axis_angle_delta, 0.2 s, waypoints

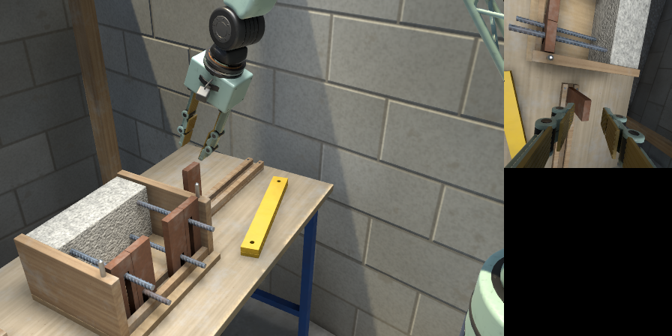R 833 20 267, 41 2 -91, 90 17 41, 50. Camera 43 744 814, 56 -66 -50, -77 -64 -1

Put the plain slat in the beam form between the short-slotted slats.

position: 0.4 -1.3 -0.5; rotation: -0.99 0.10 0.07 0.8
